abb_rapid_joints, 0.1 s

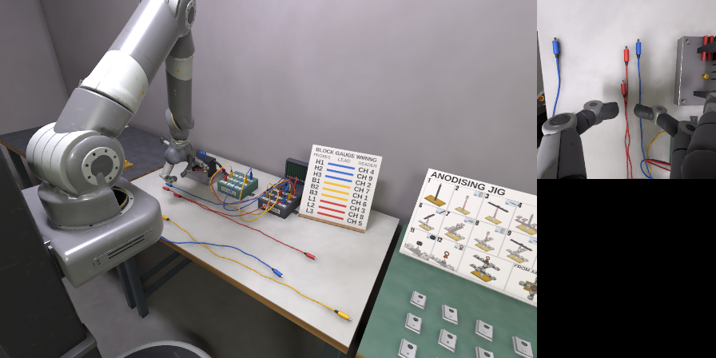R joints -12 44 25 114 -21 19 38, 480 334 98, 4 26 -97, 100 3 4, 22, tips 0 -24 158, 30 125 157, 0 22 160, -30 124 157. Torso joints 850. Camera -100 -551 667, 70 52 -49, 61 -79 4
MoveAbsJ [-11.8,43.6,24.6,114.0,-21.5,19.0,37.8], vmax, fine, tool0;
g_MoveTo 21.9;
Set_thumb [0.0,-23.7,157.7];
Set_index [30.3,124.8,156.8];
Set_middle [0.0,21.6,159.8];
Set_ring [-30.3,124.4,157.0];
Set_torso [849.6];

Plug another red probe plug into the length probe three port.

MoveAbsJ [-12.1,44.8,23.9,114.0,-21.5,17.4,38.1], vmax, fine, tool0;
Set_thumb [0.0,-24.4,157.4];
Set_index [30.3,124.5,157.0];
Set_middle [0.0,21.9,159.8];
Set_ring [-30.3,124.6,157.6];
